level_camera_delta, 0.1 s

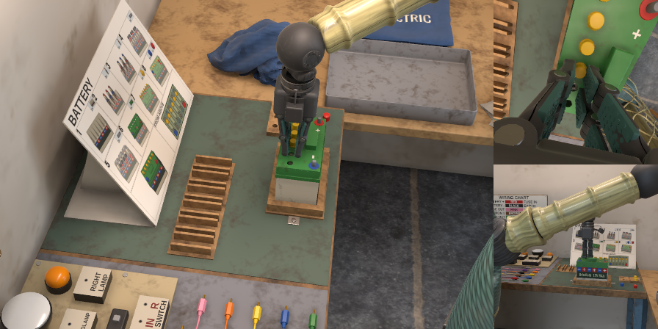R 109 987 1067, 0 100 1, 99 0 -15, 12. Camera 1133, 1 70 71, 100 -2 0

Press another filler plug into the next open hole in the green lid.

R500514501499500500488
